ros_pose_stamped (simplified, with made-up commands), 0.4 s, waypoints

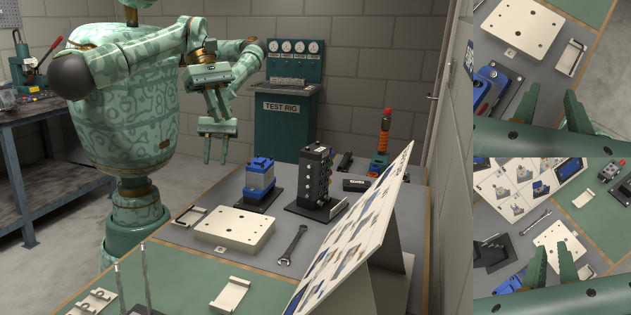R 516 -262 291, 50 -26 -82, -47 -88 -1, 17. L 425 -141 125, 16 -55 -82, -96 -29 0, 36. Base. Camera 908 -1000 506, -41 84 -35, 90 43 0
right_pose: {position: {x: 0.5163, y: -0.2616, z: 0.2912}, orientation: {x: 0.926, y: -0.233, z: 0.289, w: 0.067}}
right_gripper: {position: 0.0167}
left_pose: {position: {x: 0.4248, y: -0.1406, z: 0.1245}, orientation: {x: 0.767, y: -0.567, z: 0.241, w: 0.181}}
left_gripper: {position: 0.0357}
base: {forward: 0.0000, left: 0.0000, turn_left: 0.000}

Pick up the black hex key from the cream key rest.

right_pose: {position: {x: 0.5162, y: -0.2667, z: 0.2942}, orientation: {x: 0.926, y: -0.225, z: 0.294, w: 0.072}}
left_pose: {position: {x: 0.3998, y: -0.2518, z: 0.0523}, orientation: {x: 0.672, y: -0.675, z: 0.212, w: 0.219}}
base: {forward: -0.0001, left: 0.0000, turn_left: 0.000}
